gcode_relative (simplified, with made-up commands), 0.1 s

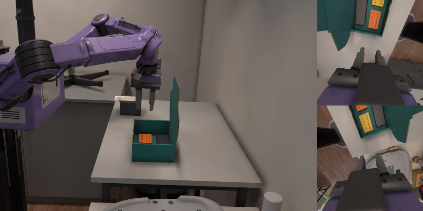R 514 -168 248, -1 14 -99, 100 -5 -2, 33. L 504 164 229, 1 -10 -100, -100 -8 0, 34. Base. Camera 582 -1177 603, -2 94 -33, 100 4 6

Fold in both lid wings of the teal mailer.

T1 G91 G1 X24.1 Y4.1 Z-1.1 A0.2 B-0.1 C1.7 S33.3
T2 G91 G1 X24.1 Y2.8 Z-0.8 A-0.7 B0.0 C0.0 S34.0
